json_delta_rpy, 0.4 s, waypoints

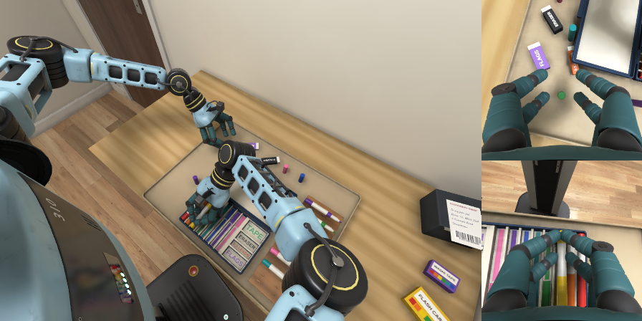R 271 79 828, -63 6 -77, -19 96 22, 0, tips 19 -8 130, 19 5 130, -19 12 131, -19 -13 132. L 488 225 856, 21 -53 -82, -93 -37 0, 36, tips 19 26 131, 19 -26 131, -19 -26 131, -19 26 131. Base. Camera 225 -176 1431, 35 43 -83, 75 -67 -3

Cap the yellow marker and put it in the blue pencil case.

{"right": {"position": {"x": 0.3, "y": -0.9, "z": -3.5}, "rotation": {"roll": 0.0, "pitch": -0.2, "yaw": -0.1}, "thumb": {"thumb_x": 0.0, "thumb_y": 1.2, "thumb_z": -0.8}, "index": {"index_x": 0.0, "index_y": -3.2, "index_z": -1.5}, "middle": {"middle_x": 0.0, "middle_y": -6.8, "middle_z": -2.7}, "ring": {"ring_x": 0.0, "ring_y": 7.0, "ring_z": -2.9}}, "left": {"position": {"x": 0.3, "y": -1.1, "z": -0.1}, "thumb": {"thumb_x": 0.0, "thumb_y": 0.4, "thumb_z": -0.2}, "index": {"index_x": 0.0, "index_y": -0.1, "index_z": -0.1}, "middle": {"middle_x": 0.0, "middle_y": 0.0, "middle_z": 0.3}, "ring": {"ring_x": 0.0, "ring_y": -0.6, "ring_z": -0.1}}, "base": {"forward": -0.2, "left": 0.1, "turn_left": 0.0}}
